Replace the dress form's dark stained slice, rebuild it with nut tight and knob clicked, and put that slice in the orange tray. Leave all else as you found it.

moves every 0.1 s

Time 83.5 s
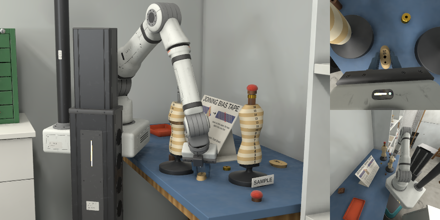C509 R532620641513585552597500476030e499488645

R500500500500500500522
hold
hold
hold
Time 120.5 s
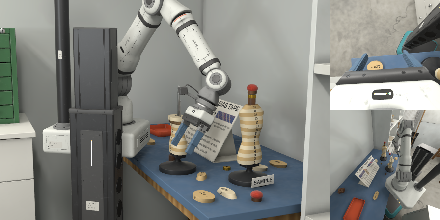C509 R510585600451585481465501594102e494471662

R478457534501500501500
R481459537
R484461539
R487463543
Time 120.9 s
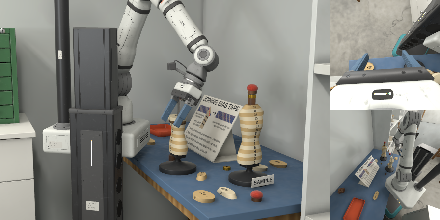C509 R502568615451585481464500593097e482458678

R490466547
R495471550
R500476553
R506485555
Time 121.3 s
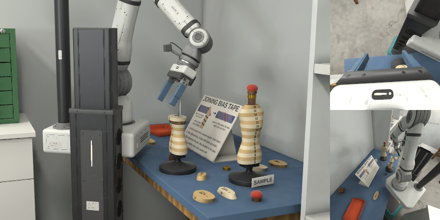C509 R500556635451585481464501593097e471451694

R511495555
R516510551501500500500
R519523545
R518530532
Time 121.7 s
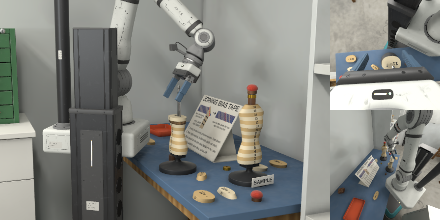C509 R506558656451585480464501593097e470450700

R514529519
R507519508
R502508503
hold
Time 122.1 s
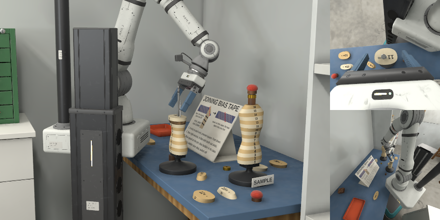C509 R510566661451585481464500593097e477452698

hold
R501509500
R500518501
R500519501
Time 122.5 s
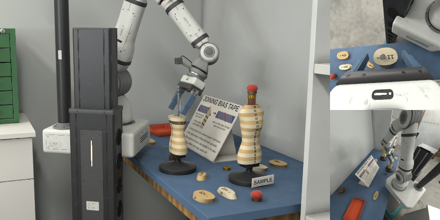C509 R510570661451585481464500593097e480453697

R500514500
R500507500
hold
hold
R500500500500500500460
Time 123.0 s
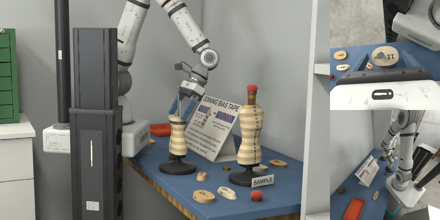C509 R510574661451585481464500593097e482454696

R501500500500500500460
R501500500500500500460
R500500500500500500460
R500500500500500500460
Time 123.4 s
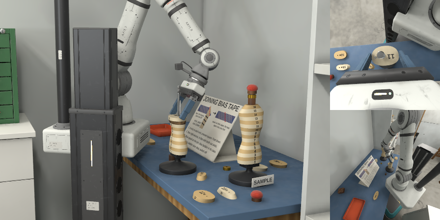C509 R510574661451585481464500593078e482454696

R500500500500500500490
R500500500500500500490
R500500500500500500490
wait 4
R500489500
R499477500
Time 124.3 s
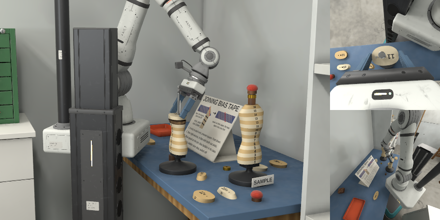C509 R510571661451585481464500593077e481453697

R499469500
R499467500
R499466500
R499466500
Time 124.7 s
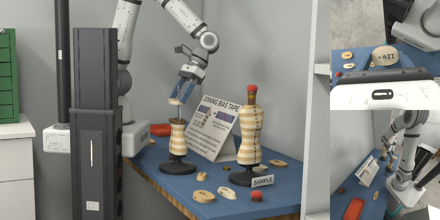C509 R510559661451585481464500593077e472450701

R499466500
R499467500
R499470500
R499475500
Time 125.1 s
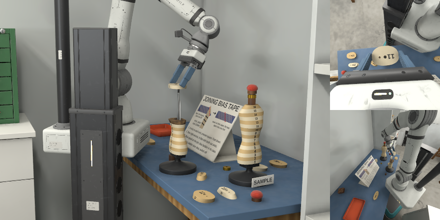C509 R510544661451585481464500593077e465449704

R499485500
R500494500
hold
hold
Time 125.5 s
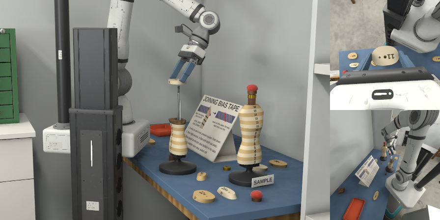C509 R510542661451585481464500593077e463448704

R500498486500499500500
R499496471500498500500
R498501457500497500500
R497510451499496500500
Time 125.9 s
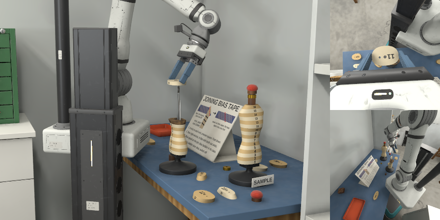C509 R509542648451585480462499592077e465449702

R497521451499495500500
R497530454499495500500
R498537460499494500500
R499543465499494500500
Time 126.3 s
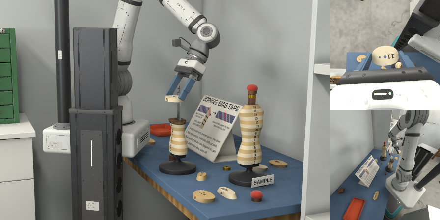C509 R507553632452585477456500590077e473452692

R502547472499494500500
R503550477499494500500
R505552484500494500500
R507554489500494499500
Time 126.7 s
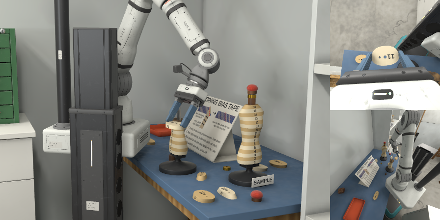C509 R508576621454585473448499586077e484458681

R510555494500494499500
R511555498500494499500
R512554503500494500500
R512553506499495500500
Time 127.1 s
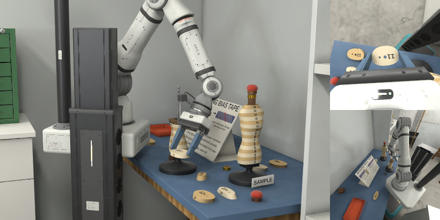C509 R513598621456585469441499581077e498468671

R511552507
R510549507500498499500
R506540505
R502528503
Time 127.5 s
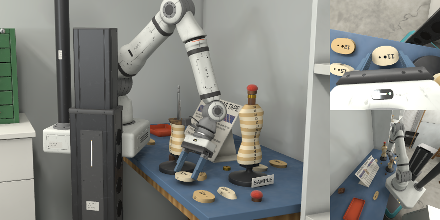C509 R516617623458585468440500580077e510481665

R501516501
R501509500
hold
R500502500
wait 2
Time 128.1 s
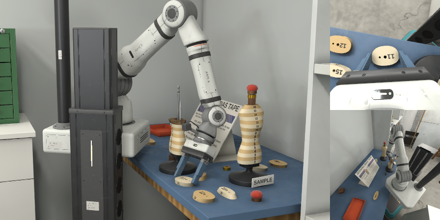C509 R516620623458585468439500580077e512484664

R500501500500500500516
R500500500500500500520
hold
hold
hold
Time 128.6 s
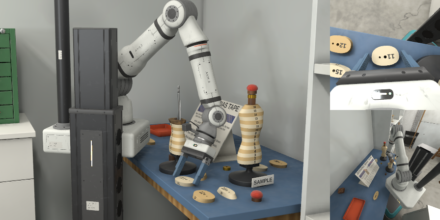C509 R516620623458585468439500580092e512484664

hold
hold
R499497500
R496487497500501500500
R490475494500505500500
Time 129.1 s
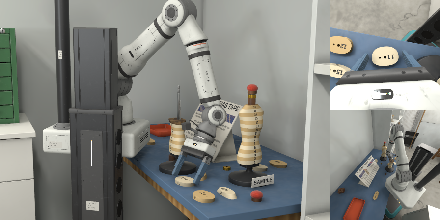C509 R516618623457585468440500580097e511482664

R481464491500516500500
R475458491500528500500
R479452498500537500500
R488449508500542500477
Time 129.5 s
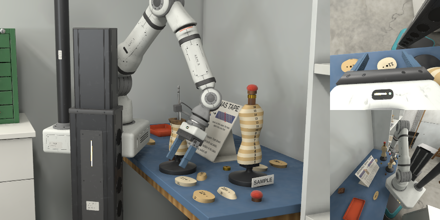C509 R507601620449585484471500596097e500473664

R497450519500545500500
R503453527501547500500
R507456533501547500500
R510459537501547501500
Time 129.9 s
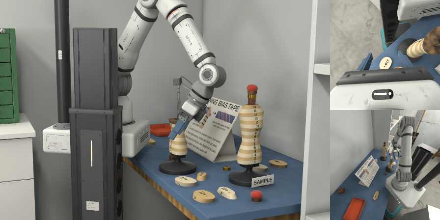C509 R508581630451585518535500594074e491466668

R510463543501546501500
R509468547501545500500
R505476552501541500500
R501486553501535500500
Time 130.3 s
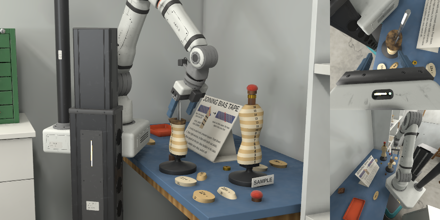C509 R512568649471585544584500555074e481458676

R497499544501523501500
R495508531500511501500
R496508516
hold
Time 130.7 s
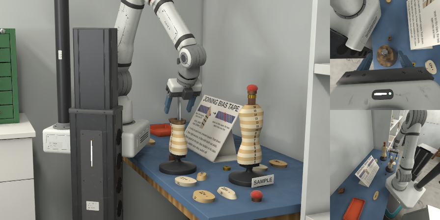C509 R511569662481585549593501536074e476455683

hold
R500501500
R500502500
R500509500
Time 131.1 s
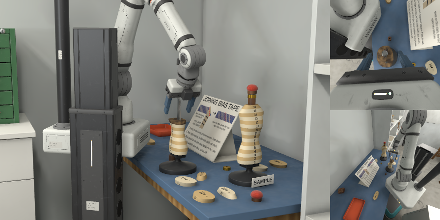C509 R510570662481585549593501536074e476455682

R499517499
R499519500
R500514500
R500507500
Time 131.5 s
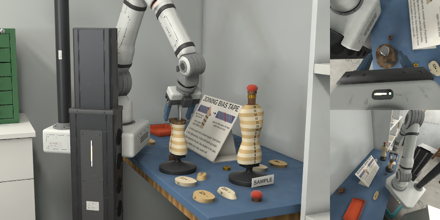C509 R510576662480585549593501536074e479457679

R500503500
hold
R500500500500501500460
R500500500500501500460
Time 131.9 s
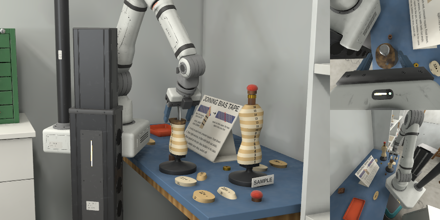C509 R510577662481585549593501536074e480457678

R500500500500500500460
R500500501500500500460
R501499500500500500460
R500500500500500500490
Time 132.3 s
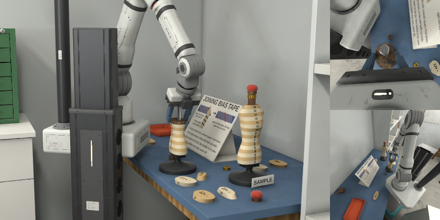C509 R510577662481585549594501535056e479457678

R500500500500500500490
R500500500500500500490
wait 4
R500487501
R500474501
